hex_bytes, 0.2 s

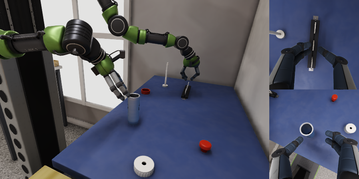R -32 212 525, 57 82 4, 8 -1 -100, 60, tips 0 -39 145, 12 38 147, -12 38 147. L 348 268 915, 14 94 31, 92 0 -40, 17, tips 0 17 145, 12 -16 147, -12 -16 147. Base. Camera 366, 1 37 93, 100 -4 0

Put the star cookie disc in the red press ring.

83276C8388308087C084C8008008008008008008008008008057F5803800800800D8B800800800800800800800800800800800800
